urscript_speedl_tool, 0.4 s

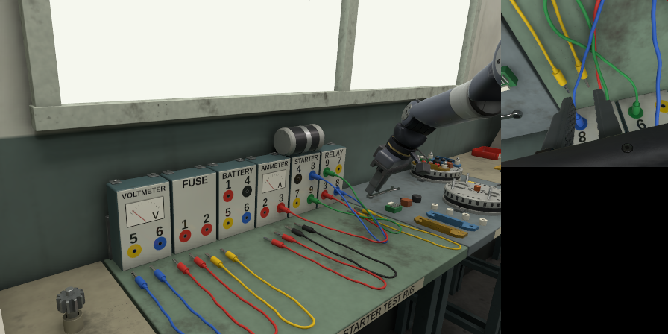R 338 325 949, -29 90 32, -74 0 -67, 24. Base. Camera 423, 1 28 96, 100 -3 0

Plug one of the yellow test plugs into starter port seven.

speedl(in_tool([0.008, -0.002, 0.005, 0.01, 0.01, -0.01]), a=5)
rq_move(200)
set_base([0.000, 0.000, 0.000])
